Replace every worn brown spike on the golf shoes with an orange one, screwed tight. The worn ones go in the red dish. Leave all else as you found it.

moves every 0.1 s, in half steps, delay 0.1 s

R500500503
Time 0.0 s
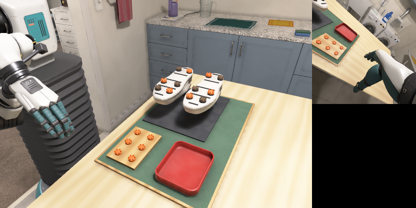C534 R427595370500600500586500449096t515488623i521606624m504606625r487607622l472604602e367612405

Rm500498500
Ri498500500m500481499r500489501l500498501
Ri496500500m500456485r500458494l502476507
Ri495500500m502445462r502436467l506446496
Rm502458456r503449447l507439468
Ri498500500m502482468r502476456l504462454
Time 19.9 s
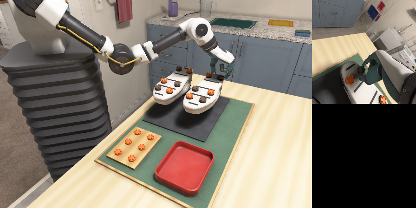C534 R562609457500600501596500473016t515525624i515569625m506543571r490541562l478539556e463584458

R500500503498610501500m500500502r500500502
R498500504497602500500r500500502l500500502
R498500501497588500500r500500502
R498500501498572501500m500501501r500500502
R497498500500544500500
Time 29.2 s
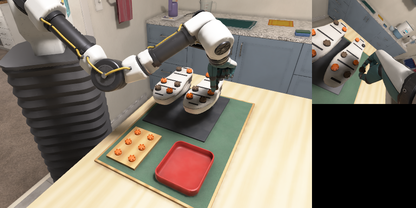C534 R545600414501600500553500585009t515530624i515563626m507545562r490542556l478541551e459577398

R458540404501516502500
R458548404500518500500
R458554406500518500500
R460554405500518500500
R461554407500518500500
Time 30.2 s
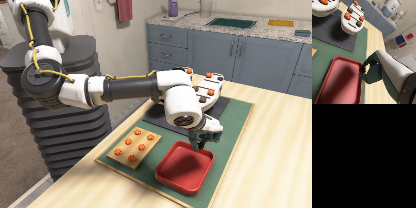C534 R527624370500600500576500565009t515530624i515563626m507545562r490542556l478541551e433565368

R495532491500508500500
R499520498
hold
hold
hold
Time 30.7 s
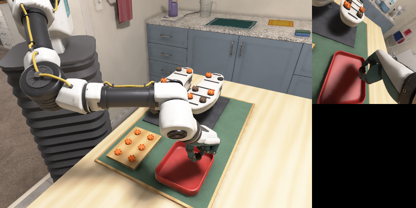C534 R526628368500600500578500562009t515530624i515563626m507545562r490542556l478541551e432567369

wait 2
R500510503
R500524503
R498540501
R498546501
R498546501
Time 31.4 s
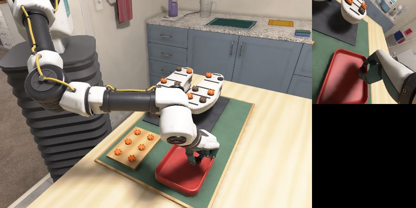C534 R526635368500600500578500562009t515530624i515563626m507545562r490542556l478541551e433571373

R500538503
R500526503
R498514501
hold
R498502501
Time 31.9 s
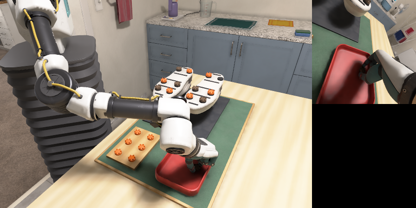C534 R526641368500600500578500562009t515530624i515563626m507545562r490542556l478541551e435574376

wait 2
Rt500507498i501492498
Rt500501500i500499500
Rt500498500i500502500
R500500503500498500500t500496500i500504500
R500496503t500494500i500507500m500500502r500499502l500499502
R498488501500502500500m500497504r501497503l500499504
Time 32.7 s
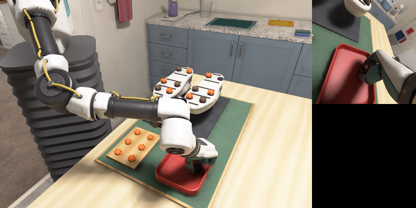C534 R526640369500600500578500563016t514525624i515567626m507545563r490542556l478541552e435574376

R499474498498512501500t501498500i500503500m500498508r500499506l500499503
R498460501498522501500m500498508r500499504l501498503
R498448513500536500500m500500506r500500503l501498503
R494442524500546500500t500501500m500500502r500500502l501499503
R487456540500548500500m499501502r500500502
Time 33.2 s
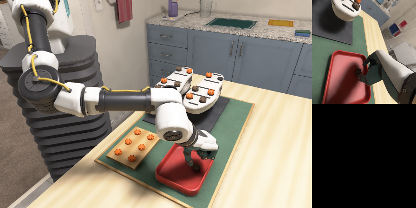C534 R525630370499600500590501544018t515523624i515571626m507543572r490540563l479539557e427566367

R478480554500546500500r500500502l500500502
R472498559502546499500r500500502
R466500556502546499500m500501501r500500502
R457500551502548499500
R449502548500548500500
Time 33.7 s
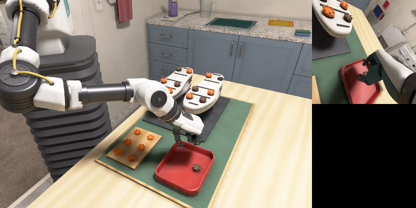C534 R518627383500600500600500505018t515524624i515571626m506544574r490540566l478539559e416563363

R439502548500552500500
R428502555500562500500
R424502556500566500500
R425500554500566500500
R431500552500558500500
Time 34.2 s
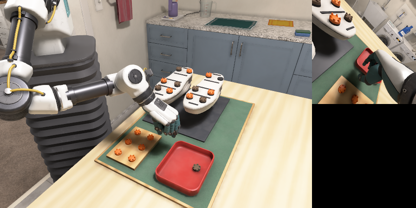C534 R500627396501600500589499455018t515524624i515571626m506544574r490540566l478539559e403582375

R427502556501540502500
R419504560
R421508558
R430512551
R449522539
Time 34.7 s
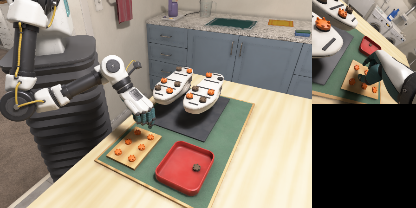C534 R481627409501600500580500440018t515524624i515571626m506544574r490540566l478539559e385599403

R471532525
R489532512
R498522504
hold
R501504502
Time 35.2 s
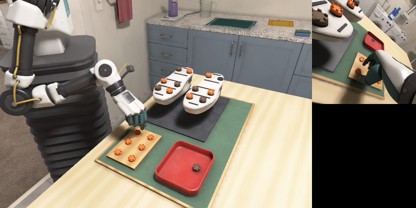C534 R477633412500600500580500440018t515524624i515571626m506544574r490540566l478539559e380600412

hold
hold
R500502503
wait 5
R501502502
R504502502
hold
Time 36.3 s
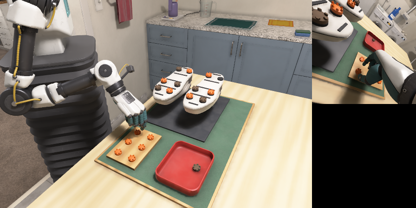C534 R477633412500600501580500440018t515524624i515571626m506544574r490540566l478539559e380601412

R501502502
hold
hold
R500510503
R500518503
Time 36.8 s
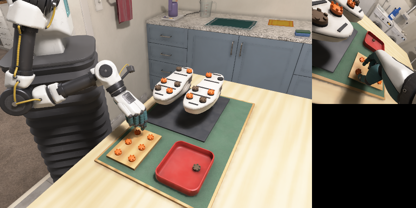C534 R477633412500600501580500440018t515524624i515571626m506544574r490540566l478539559e380601412

R500528503
R500532503
R500528503
R500516503
hold
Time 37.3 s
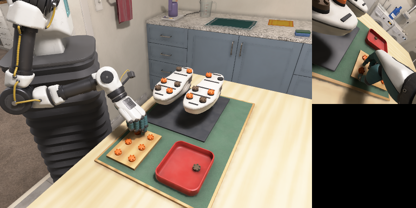C534 R477639412500600500580500440018t515524624i515571626m506544574r490540566l478539559e378601414

hold
Rt500504500i500493499
hold
Rt500504500i500494500
Rt500504500i500496500
Rt500504500i500496500
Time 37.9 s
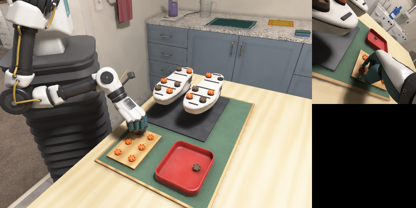C534 R477639412500600500580500440012t515527624i515565626m506544574r490540566l478539559e378601414

Rt500501500i500497499
Rt500504499i501493498m500500499r500500499l501501500
Rt501509497i502489497m500500497r500500497l501501498
R501500502t501511497i502489497
R501492502t501507498i501493498m500500497r500500497l501500497
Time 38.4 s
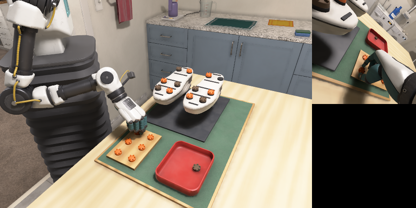C534 R477639412500600500580500440010t515529624i516563625m506544572r490540564l479539558e378601414

R501476502500496500500t500504499i500497499m500500497r500500497
R503460503500488500500m500500497l500500498
R512444508500476500500m500500497r500501498l500501498
R529430518498466501500i500496499
R546420526500456500500
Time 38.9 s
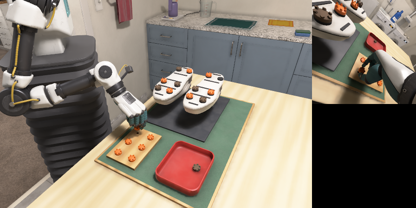C534 R479630412500600500586500450010t515528624i515564625m506544568r490540560l479540555e382599405

R560416535500450500500
R567416537500446500500
R571412542500444500500t501504499r500501499
R570414540500444500500t501505499i501495499
R572416543500444500500t501506499i501494499m500500499l500500499
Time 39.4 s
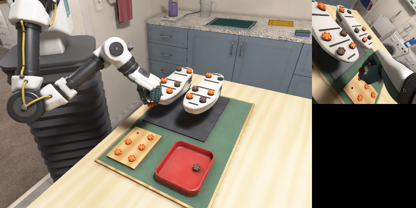C534 R494608421500600500600500493010t515528624i515564625m506544567r490541560l479540554e408592386

R578426544500444500500t501507498i501493498m500500498r499501498l500501499
R587440548502444499500t501508498i501492498m500500497l500501498
R594460553503444500500t501507498i501493498r500501498
R601480558502444499500t500508498i501492498m500501498r500501498
R602494559500444500500t500509498i501491498l500500499
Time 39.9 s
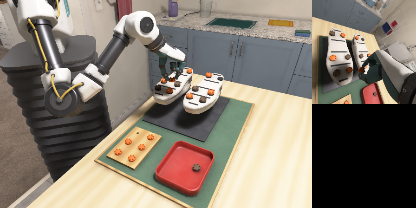C534 R515593432499600500591501541010t516529624i515563625m506544564r490542557l478541552e438593399

R604500561500444500500t500510497i501490497
R605500560500444497500
R604500558500444497500t501511498i502489497
R597500553500446497500
R589502550500452497500
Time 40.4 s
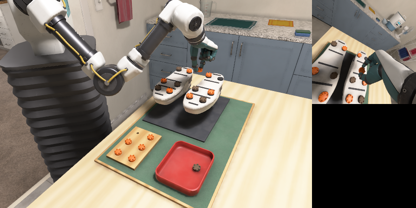C534 R542592447499600500561500579010t515529624i515563625m506545563r490543556l478541551e465584425

R581504544499456498500
R568510536499462498500
R555516529500468497500
R545524524500472497500
R529534515499474498500
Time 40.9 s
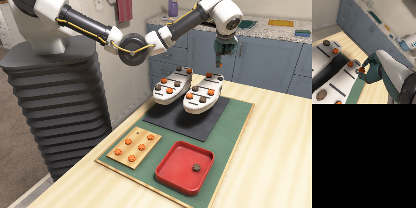C534 R560594457499600501530499595010t515529624i516563625m506545563r490543556l478541551e481564437

R511542506499478498500
R498538501499488498500
R497524500t501509497i501490497m500500499
Rt501506498i500494498
Rt501505499i500495499m500499501r500500501l501500501
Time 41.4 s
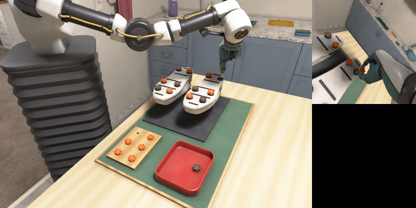C534 R563601458500600500518500598010t515529624i515563625m506545563r490543556l478541551e483558439

Rm500499503r500499502
Rl501499502
Rm500500503r500499502
hold
hold
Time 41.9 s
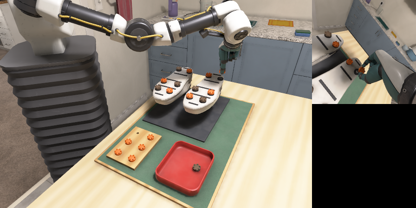C534 R563602458500600500518500598010t516529624i515564626m507544566r490541559l479540554e483559439

hold
hold
R496500501
hold
R496500501
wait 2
R497506503
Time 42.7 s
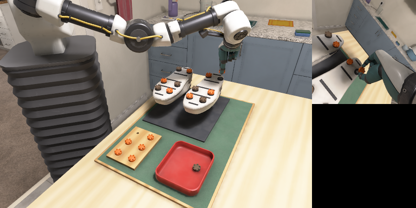C534 R562602458500600500518500598010t516529624i515564626m507544566r490541559l479540554e483559439

R497514503
R497526503
R497530503
R497524503
R497512503
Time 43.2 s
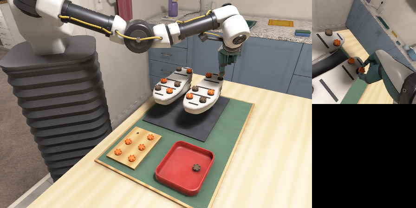C534 R562607458500600500518500598010t516529624i515564626m507544566r490541559l479540554e483560439

Rt499505498i501494498
Rt499505499
R498502501
Ri501495499
hold
R498502501500512500500
R498502501500534500500
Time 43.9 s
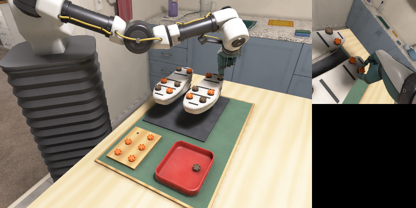C534 R562607458500600500519500598010t516528625i516563625m507544567r490541559l479540554e482562439

R498502501500554500500
R498502501500576500500t500508498i500493498
R498502501500596500500t501509498i501492498m500500499r500501499l500501499
R497502503499610498500t501510497i501491497m500501498r500501498
R498502501499614498500t501511497i501490497m500500497l500501498
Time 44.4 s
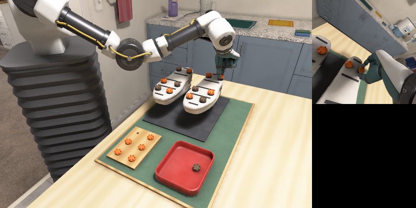C534 R562607458500600500571500570010t515529624i516563625m507544566r490542559l479541553e469581442

R498500501500614500500i501488497m500501498r500501498
R498500501500614500500t502511497m500500498
R498500501497614500500
R498500501497614500500
R498500501498614501500
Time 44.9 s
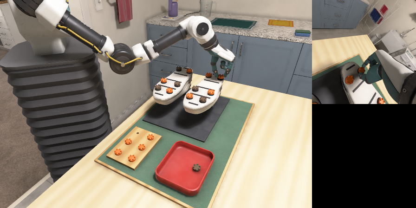C534 R562607458500600501598500479009t515530624i515564626m507545563r490543556l478542551e463584458

R497498503498612501500
R496498501498604501500
R496498501497592500500
R496496501498558501500
R496496501500526500500
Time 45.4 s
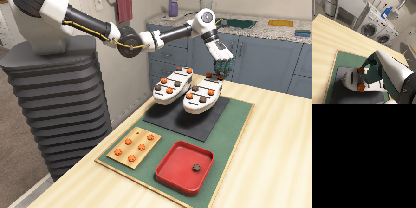C534 R563607458500600500546500411009t515530624i515564626m507545563r490543556l478542551e472568466

hold
hold
R497500503500500500500
hold
hold
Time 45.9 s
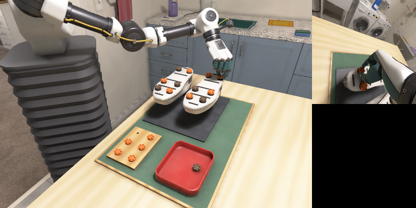C534 R563607458501600500541499409009t515530624i515564626m507545563r490543556l478542551e473568466

hold
R498500501500500500500
hold
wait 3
R496498501t500506499i501493498
R494498502501494502500t500501500i500499500
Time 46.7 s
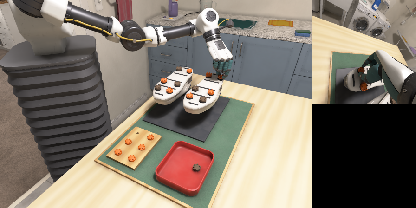C534 R563607458501600499541499409010t515529624i515564626m507545563r490543556l478542551e473567466

R495498504501468502500t500498500i500502500
R495500504501436502500t500496500i500504500
R496504501500410500500t500495500i500503500
R496504501500394500500t500497500
R497504500499390498500t500499500i500502500m500499502r500499502l500499501
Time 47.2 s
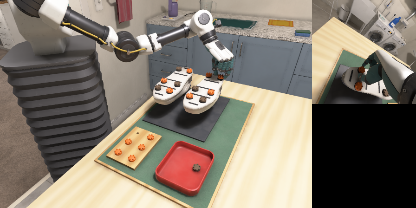C534 R562608458499600500583501445017t515525624i515568626m507545563r490543556l478542551e465580462

R497504500499386498500i500501499m500499506
R497504500500386500500m500499508r500498506l500498505
R498504501500386500500m500499507r500500504l500500504
R498502501502388499500m500500505r500499503l500499503
R498502501503388500500i500499500r500500502l500500502
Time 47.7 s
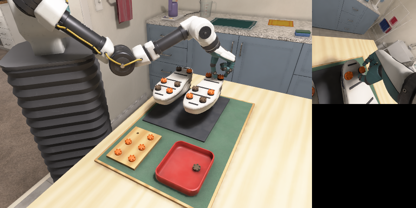C534 R562608458500600499592500539016t515525624i515570625m507543572r490541562l478540556e465585446

R500500500501386502500m500500502
R500500500501390502500m500501502r500500502l501500502
R498498501501408502500r500500502
R496500501501428502500l501500502
R497500503500446500500r500500502
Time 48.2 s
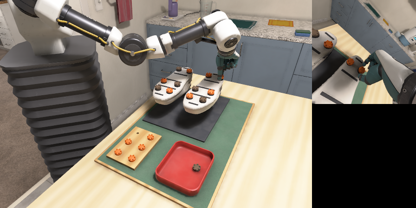C534 R562608458500600500531500595016t515525624i515569625m507544574r490541565l479540559e479567438

R497500500500468500500r500499501
hold
R496500501500498500500
hold
R498500501
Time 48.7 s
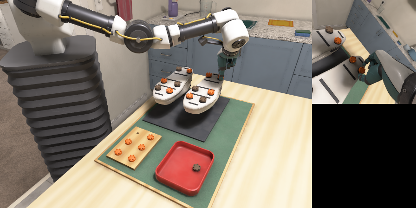C534 R562608458500600500517500598016t515525624i515569625m507544574r490540566l479540559e483560439

hold
hold
Rt500501500i500499500
Rt500505500i500495500
hold
Rt500505500i500495500
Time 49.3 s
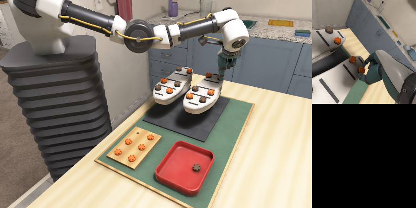C534 R562608458500600500518500598012t515528625i515565625m507544574r490540566l479540559e483560439

R497502503500506500500t500499500i501495500
R497502503500526500500t500501500i500499500
R497502503500548500500t501507498i501494498m499500499l500500499
R496502501500572500500t501514497i501490497m500500497r500500497l500500497
R498502501500592500500t502516496i502487496
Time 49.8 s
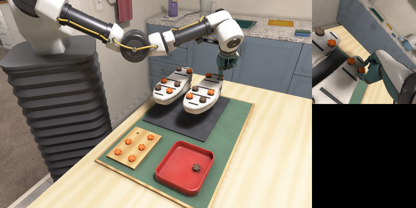C534 R562608458500600500546500589010t515529624i515563625m506544573r490540565l479540558e476572438

R497502503499606498500m500500497r500500497
R497500503499612498500i502486496m500500497r500500497l501501498
R497502503500614500500t502514496m500500497l501501498
R497502503500612500500i502485495m500500497r500500497l500501498
R497502503498612501500
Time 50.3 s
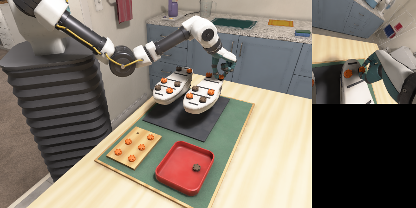C534 R562609458500600501599500514008t514530624i515564626m507544569r491540560l479541555e463586450

R497502503498614501500m500500497r499500497l500500498
R497502503498612501500
R497502503497614500500
R497500503497606503500t502513496m500500497r500501499l500501498
R497500503497596503500
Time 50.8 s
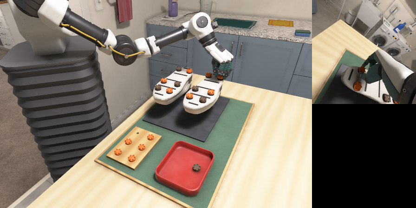C534 R562609458500600501568500426008t515530624i515564625m507544565r490540558l478541552e467577464

R497500503498570501500
R497500503498534501500m500501499r500501499
hold
hold
R496500501500500500500r500502499
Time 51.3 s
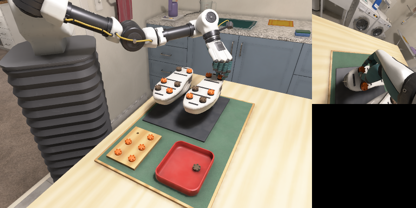C534 R562609458500600500541500409009t515530624i515564625m507545563r490541556l478542551e473568466

hold
hold
R497500503t501510497i502489497
R497500503500494500500t500503499i500496499
R497500503500468500500t500499500i500501500r500499500
R497500503500436500500t500497500i500503500
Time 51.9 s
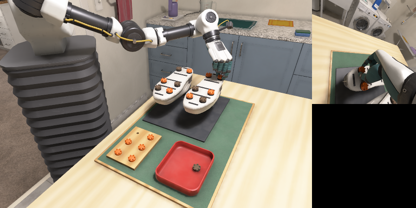C534 R562609458500600500544500410010t516530624i515565626m507545563r490543556l478542551e471570466

R498500501500410500500t500495500i500504500
R498502501500396500500t500496500
R497502500500390500500r500500501
R497500500500386500500t500499500m500499505r500500503l500499501
R500500500502386499500m500498507r500499504l501498505
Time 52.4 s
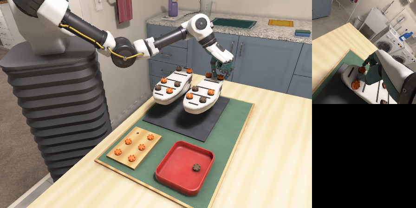C534 R562609458499600500596501472017t516525624i515569626m507545563r490542556l478542551e463585456

R500500500502386499500m500498507r500498507l500499504
R498500501500386500500t499500500m499500506l500499503
R498498501500388500500m499500505r499500504l501498503
R498500501501388502500m500500502r500500502
R497500500501390502500m500500502r500500502l501499502
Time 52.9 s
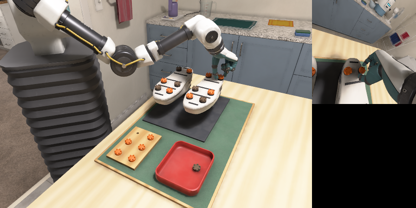C534 R562609458500600499577500564016t515525624i515570626m506543573r490540564l479539557e470579441

R497500500503408500500l500500501
R497500500503430500500
R497500503501446502500l500501501
R498498501500466500500
hold
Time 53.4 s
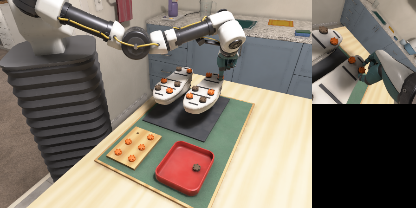C534 R562609458500600500520500598016t515525624i515570626m506543574r490540566l479539559e483560439

Rl500500501
R497500500
hold
Rt500504500i500494500
hold
